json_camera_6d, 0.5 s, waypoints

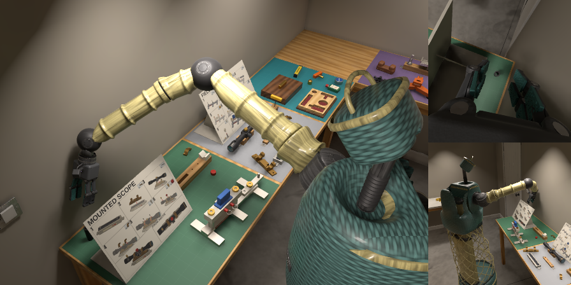R -495 207 1429, -21 94 28, -88 -31 36, 52. Base. Camera 1347, 1 -75 -66
{"arm": {"position": [-0.495, 0.207, 1.429], "rotation": [-0.425, 0.169, -0.889, -0.880, -0.308, 0.362], "gripper": 0.052}, "base": [0.000, 0.000, 0.000]}

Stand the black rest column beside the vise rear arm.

{"arm": {"position": [-0.505, 0.333, 1.528], "rotation": [-0.420, 0.169, -0.891, -0.880, -0.314, 0.356], "gripper": 0.052}, "base": [0.000, 0.000, 0.001]}
